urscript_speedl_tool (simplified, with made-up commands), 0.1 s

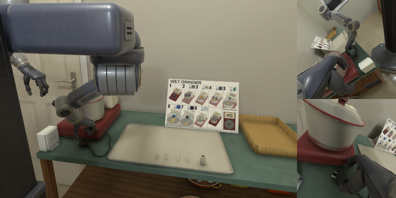R -315 480 841, -18 98 12, 56 0 83, 53, tips 15 13 124, 24 81 125, 6 80 125, -10 40 66, -22 39 60. L -550 289 913, 0 100 0, -98 0 17, 53, tips 15 -13 124, 24 -81 126, 6 -81 125, -10 -41 66, -21 -39 60. Base. Camera 542, 0 32 95, 100 -1 0

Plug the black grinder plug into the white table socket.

right: speedl(in_tool([-0.003, -0.001, 0.017, 0.00, 0.00, 0.00]), a=5)
right: rq_move(119)
right: set_thumb([0.000, 0.025, 0.000])
right: set_index([0.000, -0.025, 0.000])
right: set_middle([0.001, -0.025, -0.004])
right: set_ring([0.000, 0.000, 0.000])
right: set_little([0.000, 0.000, 0.000])
left: speedl(in_tool([0.000, 0.000, 0.000, 0.00, 0.00, 0.00]), a=5)
left: rq_move(113)
left: set_thumb([0.000, 0.000, 0.000])
left: set_index([0.000, 0.000, 0.000])
left: set_middle([0.000, 0.000, 0.000])
left: set_ring([0.000, 0.000, 0.000])
left: set_little([0.000, 0.000, 0.000])
set_base([0.000, 0.000, 0.00])
